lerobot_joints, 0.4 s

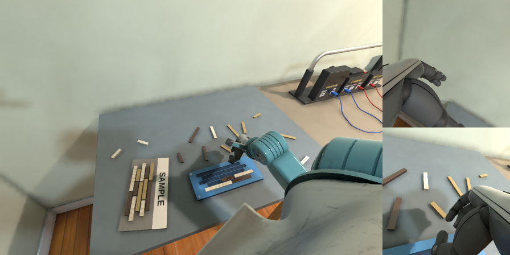R joints -26 17 27 136 12 -78 64, 308 -419 904, 28 24 -93, 47 -88 -9, 11, tips 17 29 106, 17 66 108, 6 44 74. L joints 97 28 -27 108 68 -103 107, 461 95 1454, 22 -83 -51, -94 -32 11, 96, tips 15 12 123, 21 -106 124, 4 -106 125. Torso joints 370. Base. Head -41 44. Camera 110 -53 1430, 54 -47 -70, -65 -76 0
{"right_j1.pos": -26.2, "right_j2.pos": 17.3, "right_j3.pos": 26.8, "right_j4.pos": 136.3, "right_j5.pos": 12.0, "right_j6.pos": -77.5, "right_j7.pos": 63.5, "right_grip.pos": 11, "right_thumb_x.pos": 17.4, "right_thumb_y.pos": 28.7, "right_thumb_z.pos": 106.2, "right_index_x.pos": 17.5, "right_index_y.pos": 65.5, "right_index_z.pos": 107.9, "right_middle_x.pos": 6.2, "right_middle_y.pos": 43.5, "right_middle_z.pos": 73.8, "left_j1.pos": 97.3, "left_j2.pos": 27.8, "left_j3.pos": -27.3, "left_j4.pos": 108.2, "left_j5.pos": 67.9, "left_j6.pos": -102.9, "left_j7.pos": 107.1, "left_grip.pos": 100, "left_thumb_x.pos": 15.1, "left_thumb_y.pos": 11.9, "left_thumb_z.pos": 123.1, "left_index_x.pos": 21.2, "left_index_y.pos": -105.6, "left_index_z.pos": 124.3, "left_middle_x.pos": 4.1, "left_middle_y.pos": -106.2, "left_middle_z.pos": 125.3, "t1.pos": 370.3, "forward.pos": 0.0, "left.pos": 0.0, "turn_left.pos": 0.0, "pan.pos": -40.7, "tilt.pos": 44.4}

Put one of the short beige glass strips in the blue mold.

{"right_j1.pos": -17.9, "right_j2.pos": 13.7, "right_j3.pos": 23.5, "right_j4.pos": 131.8, "right_j5.pos": -2.8, "right_j6.pos": -82.2, "right_j7.pos": 72.7, "right_grip.pos": 11, "right_thumb_x.pos": 17.4, "right_thumb_y.pos": 28.7, "right_thumb_z.pos": 106.2, "right_index_x.pos": 17.7, "right_index_y.pos": 65.9, "right_index_z.pos": 107.9, "right_middle_x.pos": 6.2, "right_middle_y.pos": 43.9, "right_middle_z.pos": 73.7, "left_j1.pos": 97.3, "left_j2.pos": 27.8, "left_j3.pos": -27.3, "left_j4.pos": 108.2, "left_j5.pos": 67.9, "left_j6.pos": -102.9, "left_j7.pos": 107.1, "left_grip.pos": 100, "left_thumb_x.pos": 15.1, "left_thumb_y.pos": 11.9, "left_thumb_z.pos": 123.1, "left_index_x.pos": 21.2, "left_index_y.pos": -105.6, "left_index_z.pos": 124.3, "left_middle_x.pos": 4.1, "left_middle_y.pos": -106.1, "left_middle_z.pos": 125.3, "t1.pos": 369.9, "forward.pos": -0.2, "left.pos": 0.0, "turn_left.pos": 0.0, "pan.pos": -40.7, "tilt.pos": 44.4}
